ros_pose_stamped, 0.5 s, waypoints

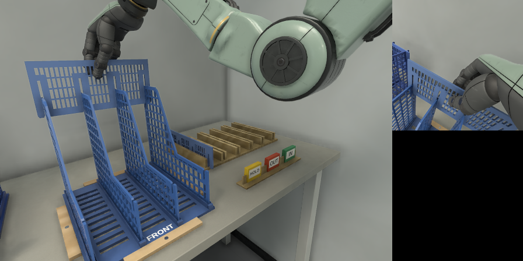R 730 235 304, 5 33 -94, 98 17 12, 3, tips 22 46 148, 30 69 150, 9 66 149, -14 52 67. Camera 134 346 325, 80 -52 -31, -56 -83 -5
pose: {position: {x: 0.7298, y: 0.2352, z: 0.3038}, orientation: {x: -0.628, y: -0.760, z: -0.147, w: 0.086}}
gripper: {position: 0.0029}
thumb: {thumb_x: 0.0225, thumb_y: 0.0455, thumb_z: 0.1484}
index: {index_x: 0.0302, index_y: 0.0691, index_z: 0.1496}
middle: {middle_x: 0.0088, middle_y: 0.0659, middle_z: 0.1486}
ring: {ring_x: -0.0137, ring_y: 0.0519, ring_z: 0.0673}

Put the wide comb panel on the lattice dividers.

pose: {position: {x: 0.7291, y: 0.2403, z: 0.3042}, orientation: {x: -0.629, y: -0.758, z: -0.147, w: 0.088}}
gripper: {position: 0.0228}
thumb: {thumb_x: 0.0205, thumb_y: 0.0358, thumb_z: 0.1483}
index: {index_x: 0.0302, index_y: 0.0773, index_z: 0.1499}
middle: {middle_x: 0.0078, middle_y: 0.0771, middle_z: 0.1499}
ring: {ring_x: -0.0136, ring_y: 0.0498, ring_z: 0.0785}
